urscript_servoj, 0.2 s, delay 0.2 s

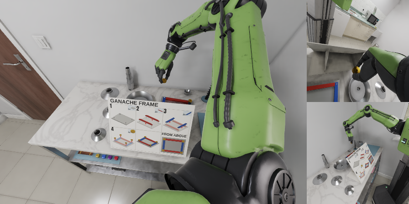R joints -48 135 68 80 52, 477 -403 301, 0 1 -100, -13 99 1, 12, tips 16 29 124, 16 66 125, 6 45 62, -10 43 56. Torso joints 795. Base. Head -38 48. Camera 112 -49 688, 53 -41 -74, -62 -79 0
servoj([-0.8292, 2.3510, 1.1862, 1.3946, 0.9146])
rq_move(223)
set_thumb([0.016, 0.029, 0.124])
set_index([0.016, 0.066, 0.125])
set_middle([0.006, 0.045, 0.062])
set_ring([-0.010, 0.043, 0.056])
set_torso([0.795])
set_base([0.000, 0.000, 0.0000])
set_head([-0.6627, 0.8394])

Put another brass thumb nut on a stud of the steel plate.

servoj([-0.8206, 2.3507, 1.1796, 1.4084, 0.9197])
rq_move(255)
set_thumb([0.018, 0.041, 0.121])
set_index([0.017, 0.055, 0.122])
set_torso([0.748])
set_base([0.000, 0.000, 0.0006])
